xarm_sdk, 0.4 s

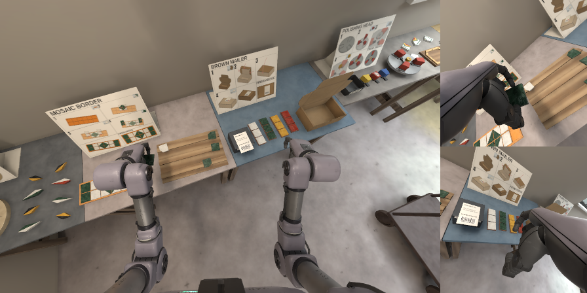R 421 -292 257, 0 0 -100, 99 -17 0, 32, tips 16 14 110, 24 79 111, 5 43 74, -11 40 66, -27 38 60. L 419 289 257, 0 0 -100, -98 -18 0, 27, tips 15 -17 109, 23 -73 110, 5 -45 63, -12 -43 56, -28 -41 51. Base. Head -2 68. Camera 217 -3 881, 37 -1 -93, -3 -100 0
right.set_servo_cartesian([420.9, -291.9, 257.5, 180.0, -0.2, 80.1])
right.set_gripper_position(282)
right.move_thumb(15.6, 14.4, 109.6)
right.move_index(23.8, 78.9, 111.2)
right.move_middle(5.0, 43.4, 73.9)
right.move_ring(-11.3, 40.4, 66.2)
right.move_little(-27.1, 37.7, 59.6)
left.set_servo_cartesian([419.0, 289.3, 257.1, -180.0, -0.2, -79.7])
left.set_gripper_position(237)
left.move_thumb(15.3, -17.4, 109.2)
left.move_index(23.3, -73.1, 110.1)
left.move_middle(5.0, -45.4, 62.6)
left.move_ring(-11.8, -42.7, 56.1)
left.move_little(-27.9, -40.8, 50.6)
base.move(0.0, 0.0, 0.0)
head.move(-2.0, 68.0)

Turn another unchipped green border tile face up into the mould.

right.set_servo_cartesian([420.7, -289.9, 256.9, 180.1, -0.1, 80.0])
right.set_gripper_position(286)
right.move_thumb(15.7, 14.3, 109.5)
right.move_index(23.5, 79.6, 111.5)
right.move_middle(5.0, 43.7, 73.5)
right.move_ring(-11.5, 40.5, 65.7)
right.move_little(-27.1, 37.7, 59.7)
left.set_servo_cartesian([418.8, 291.4, 257.9, -179.8, -0.3, -79.8])
left.set_gripper_position(104)
left.move_thumb(16.7, -29.6, 106.1)
left.move_index(22.3, -61.7, 105.6)
left.move_middle(5.0, -45.4, 62.5)
left.move_ring(-11.6, -42.9, 56.7)
left.move_little(-27.7, -40.8, 50.5)
base.move(-3.1, -21.7, -2.1)
